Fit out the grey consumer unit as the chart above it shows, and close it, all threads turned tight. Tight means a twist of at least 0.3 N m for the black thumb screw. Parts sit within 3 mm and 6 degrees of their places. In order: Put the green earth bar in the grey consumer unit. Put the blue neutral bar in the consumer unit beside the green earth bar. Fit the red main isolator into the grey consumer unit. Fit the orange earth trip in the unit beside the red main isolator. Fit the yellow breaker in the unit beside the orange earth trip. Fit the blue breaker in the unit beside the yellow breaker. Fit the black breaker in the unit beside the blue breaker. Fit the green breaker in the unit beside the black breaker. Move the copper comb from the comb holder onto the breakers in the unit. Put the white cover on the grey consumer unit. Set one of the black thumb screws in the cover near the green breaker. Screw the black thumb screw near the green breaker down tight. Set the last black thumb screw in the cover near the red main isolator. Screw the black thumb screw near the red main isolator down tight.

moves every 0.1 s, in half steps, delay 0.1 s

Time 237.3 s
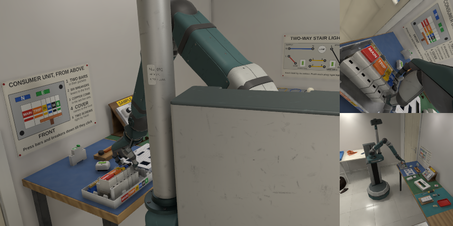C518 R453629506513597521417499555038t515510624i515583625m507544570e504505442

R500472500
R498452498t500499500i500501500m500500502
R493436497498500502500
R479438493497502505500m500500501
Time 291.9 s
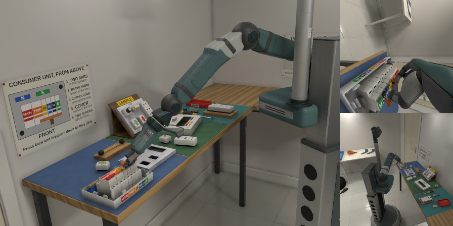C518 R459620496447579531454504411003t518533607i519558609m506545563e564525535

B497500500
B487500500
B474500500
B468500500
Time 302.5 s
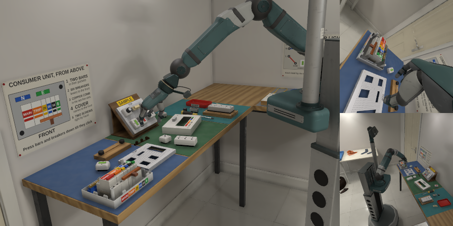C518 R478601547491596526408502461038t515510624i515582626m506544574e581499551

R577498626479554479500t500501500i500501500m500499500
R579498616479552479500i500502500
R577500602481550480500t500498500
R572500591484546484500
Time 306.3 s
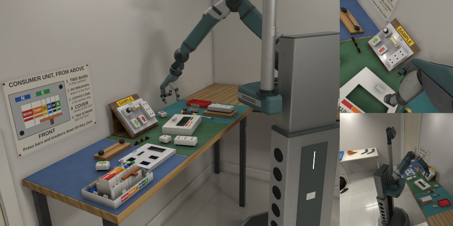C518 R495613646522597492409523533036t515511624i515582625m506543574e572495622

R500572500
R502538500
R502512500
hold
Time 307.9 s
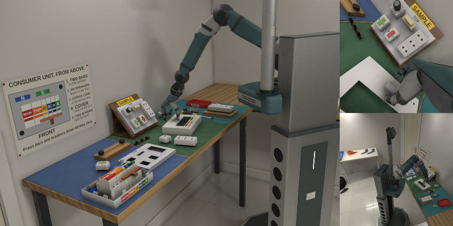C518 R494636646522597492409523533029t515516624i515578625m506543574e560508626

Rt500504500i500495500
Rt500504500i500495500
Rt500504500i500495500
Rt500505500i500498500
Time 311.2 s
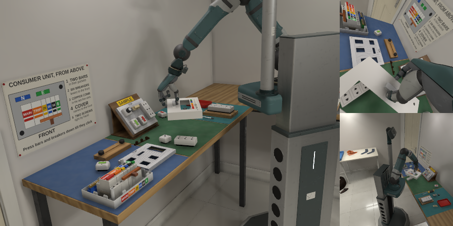C518 R494601598523597501403523499021t515521624i515570625m506544563e579487602

hold
B500500499
B500500493
B500500481
B500500467
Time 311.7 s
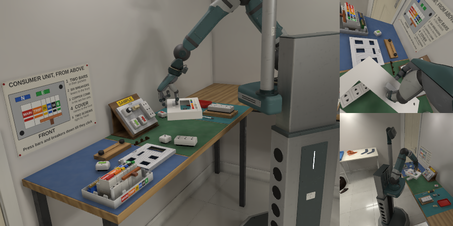C518 R494601598523597500403523500021t515521624i515570625m506544563e579487602

B500500454
R500498502 B500500444
B500500435
R502500502 B500500429
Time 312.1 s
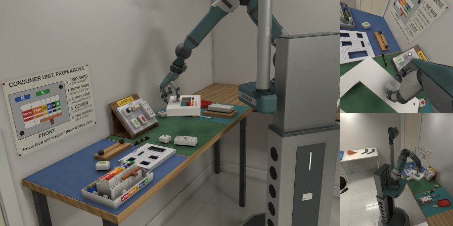C518 R497601616522597497403523512021t515521624i515570625m506544563e581487609

R502500502 B500500426
B500500426
B500500428
B500500432
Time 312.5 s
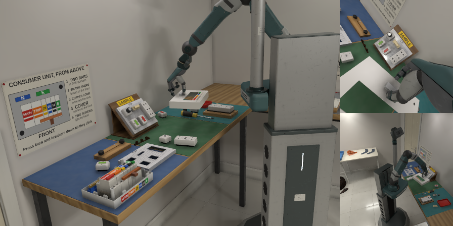C518 R507601647521597492409523535021t515521624i515570625m506544563e588487621

B500500439
B500500448
R500498500 B500500459
B500500472
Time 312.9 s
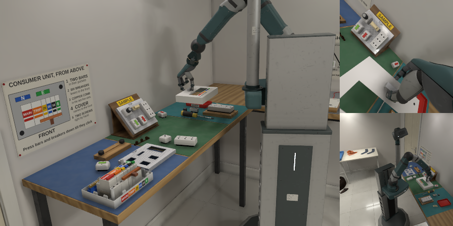C518 R518601666519597489416523550021t515521624i515570625m506544563e593487626

R500498498 B500500486
B498500497
B494500501
B488500501
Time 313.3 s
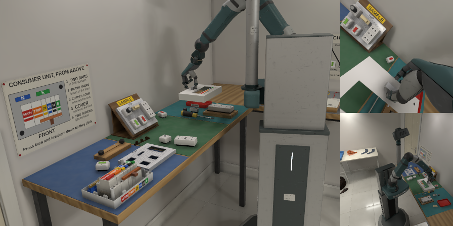C518 R523601671519597487419523554021t515521624i515570625m506544563e595487627

B482500500
R500498498 B475500500
B469500500
B464500500
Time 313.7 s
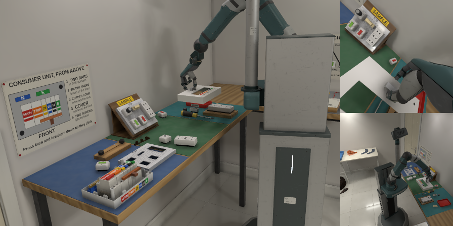C518 R520601663519597487419523554021t515521624i515570625m506544563e592487617

B459500500
R500500500 B454500500
B449500500
B445500499
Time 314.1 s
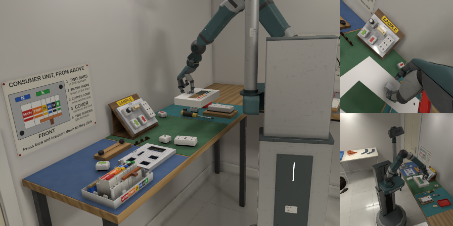C518 R515601645519597487419523554021t515521624i515570625m506544563e586487598

B441500499
B437500499
B434500500
B432500500
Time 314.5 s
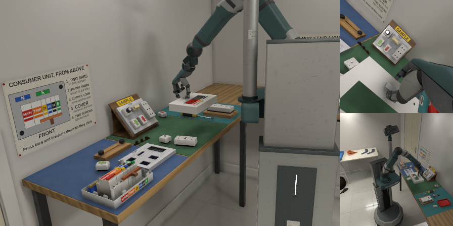C518 R508601620519597487419523554021t515521624i515570625m506544563e579487572

B430500500
B428500499
B427500499
B427500499
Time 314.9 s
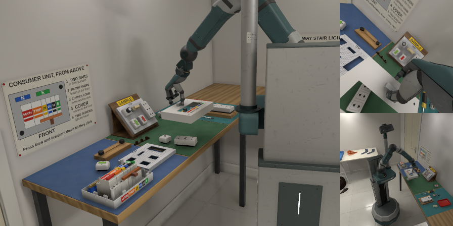C518 R501601594519597487419523554021t515521624i515570625m506544563e573487550

B427500500
B427500500
B428500499
B429500499
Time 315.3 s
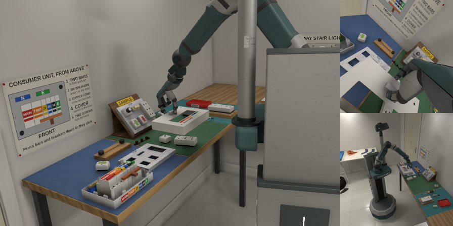C518 R492601563519597487419523554021t515521624i515570625m506544563e564487520

B431500499
B435500500
B438500500
B441500500
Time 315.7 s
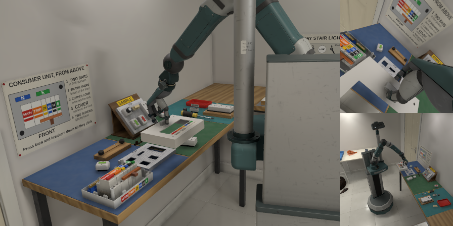C518 R484601535519597487419523554021t515521624i515570625m506544563e556487491

B445500499
B449500499
B454500500
B459500500
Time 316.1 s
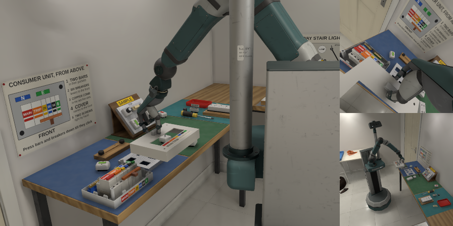C518 R476601509519597487419523554021t515521624i515570625m506544563e548487463

B464500500
B470500500
Rt500523494m500501500 B476500500
B482500500
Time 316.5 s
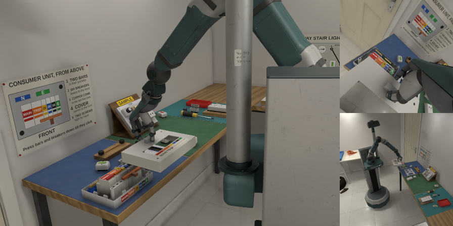C518 R473601496519597487419523555021t515521624i515570625m506544563e545487452

B487500500
B493500500
hold
hold
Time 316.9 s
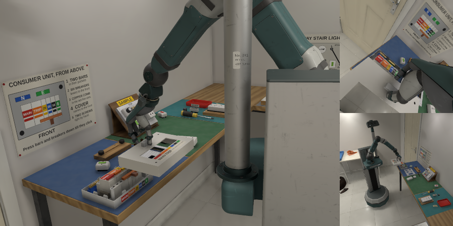C518 R471601490519597487419523555022t514521624i515570625m506545563e543487446

hold
Rt503523495i503478494
hold
hold
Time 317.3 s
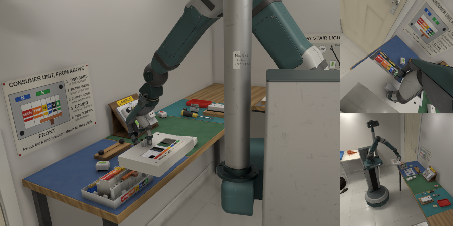C518 R471601490519597487419523555021t514521624i515570625m506545563e543487446

hold
R496500501
R479506509
R454514521
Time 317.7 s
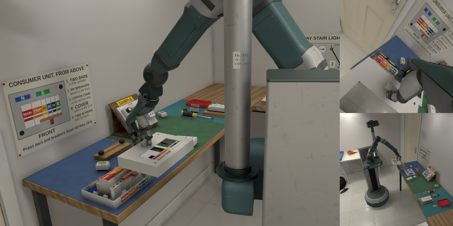C518 R471601490519597487419523554021t515521625i515571625m506545563e543487446

R420522536
R395530545498500500500
R385536547
R387534542
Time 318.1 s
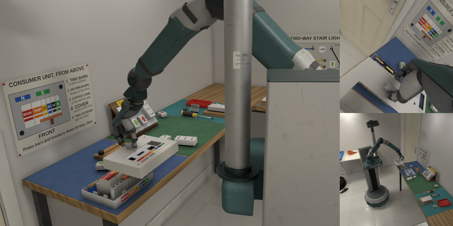C518 R455606497519597486419523554021t515521625i515571625m506545563e531497453

R408526533500498502500
R437518523
R469508510
hold
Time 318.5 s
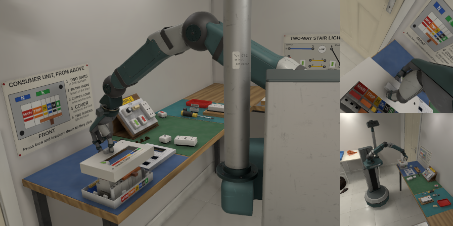C518 R435612504519597486419524553021t515521625i515571625m506545563e519515459

hold
hold
R500508500
R500516500
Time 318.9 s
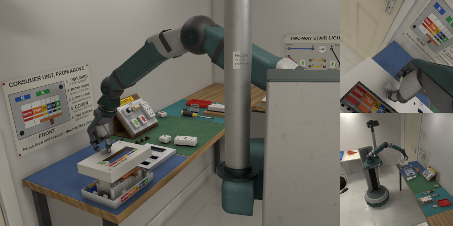C518 R434612505518597486418523553021t515521625i515571625m506545563e518516459

R500520498
R500520498
R500520498
R500522500
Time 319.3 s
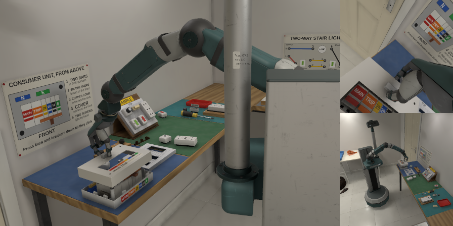C518 R434617504518597486418523553021t515521625i515571625m506545563e517518459

R500524500
R500524500
R502522500
R502518500
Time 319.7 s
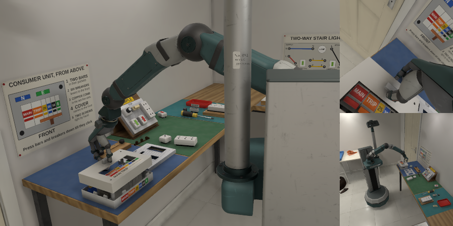C518 R433622505518597486418523553021t515521625i515571625m506545563e516521460

R502512500
R502508500
R500506500
R498504498
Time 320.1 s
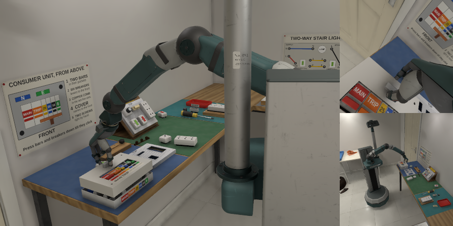C518 R434625505518597486418523553021t515521625i515571625m506545563e515523461

R500504498
R502504500
R502506502
R500506500
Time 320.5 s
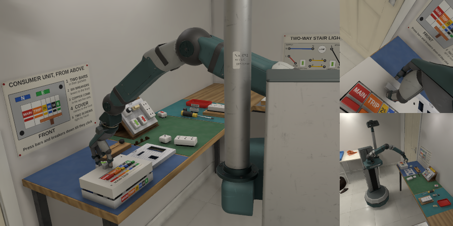C518 R434627504518597486418523553021t515521625i515571625m506545563e515523461

R500506500
R500506500
R500506500
R500504500
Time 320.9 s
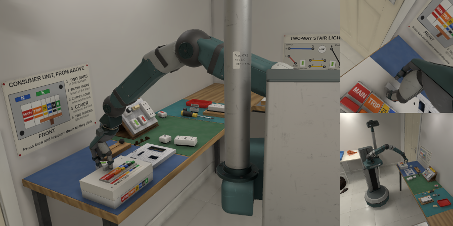C518 R434629505518597486418523553021t515521625i515571625m506545563e514524461

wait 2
R502504498t501512498i501488498
Rt500501500i500500501
Rt500498500i500502500
R500504500t500496500i500504500
Rt500492499i500509499m500499503
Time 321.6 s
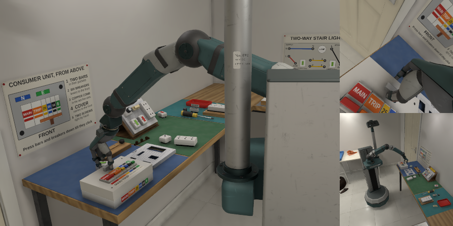C518 R433629504518597486418523553025t514519625i515573626m506545563e514525461

Rt501492499m500499507
Ri501504500m500498507
Rt501499500m500500506
R502492500t500501501m500500504
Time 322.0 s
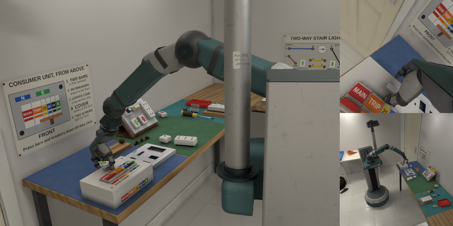C518 R433629504518597486418523553035t515512624i515581625m506544569e514525461

R502482500m500500503
R500468500t500506501i500495500m500500502
R500456502500500502500t500505500
R503458524503502506500i500495500
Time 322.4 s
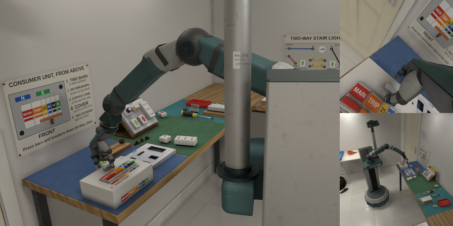C518 R434625505518597486418523553032t515514625i515579626m506543573e515523460

R508468557507506509500t500505500i500496500
R513482591512508514500t500501500i500498500
R518496613517510518500t500507499i500492499m500500499
R522502610516510516500t500501500i500498500m500500501
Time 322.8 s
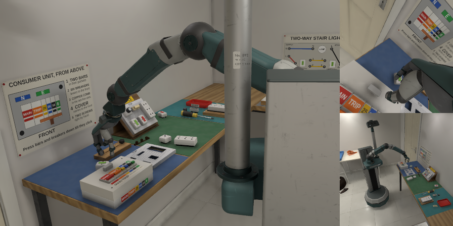C518 R435618519509599492420512558024t515519625i516573626m506544574e519521466

R521502590516508514500t500501500m500500501
R516502558511504508500i500503500
R510500527505502503500
hold
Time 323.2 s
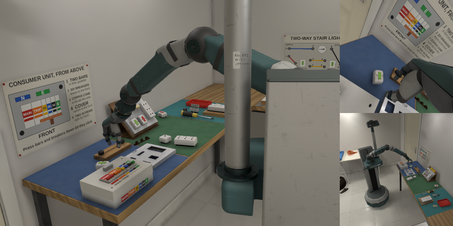C518 R438619535501600501422501563021t515521625i516572626m506543574e521524470

hold
hold
R500500500 B503500501
B511500503
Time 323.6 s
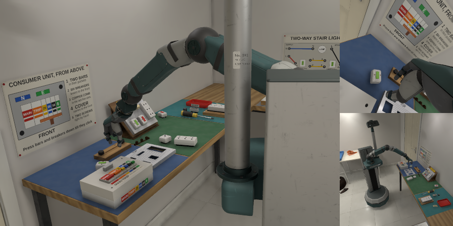C518 R438619536501600501422500563022t515521625i516573625m506544574e522524471

B523500506
B535500510
B545501513
B553501516
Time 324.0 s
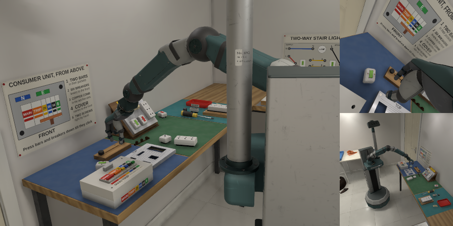C518 R438619546501600501420500561022t515521625i516573625m506544574e523524483

B559501516
B563501516
B565501518
B565501518
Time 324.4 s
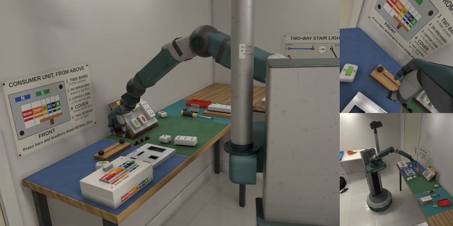C518 R438619562501600501418500557022t515521625i516573625m506544574e526524500

B562501517
B556501515
B549501514
B540501511
